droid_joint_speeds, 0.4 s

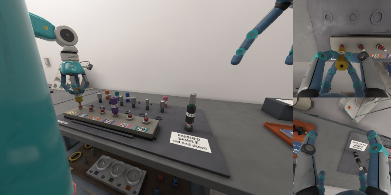R joints 105 19 -67 77 102 -98 -8, 416 45 1094, 0 0 -100, 0 100 0, 126, tips 0 -73 123, 72 0 123, 0 72 123, -72 0 123. L joints 92 141 -108 121 -81 77 -21, 173 596 974, 0 -1 -100, 97 -26 0, 20, tips 0 16 122, 17 0 122, 0 -17 122, -16 0 122. Torso joints 442. Base. Head 50 18. Camera 136 72 1080, 61 73 -30, 77 -64 0

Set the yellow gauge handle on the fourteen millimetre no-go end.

[0.00, 0.00, 0.00, 0.00, 0.00, 0.00, 0.00, 0.00, 0.000, 0.000, 0.000, 0.000, 0.000, 0.000, 0.000, 0.000, 0.000, 0.000, 0.000, 0.000, 0.02, -0.02, -0.11, -0.01, -0.05, -0.08, 0.00, 0.96, 0.000, 0.000, 0.000, 0.000, 0.000, 0.000, 0.000, 0.000, 0.000, 0.000, 0.000, 0.000, 0.002, 0.000, 0.000, 0.000, 0.00, 0.00]
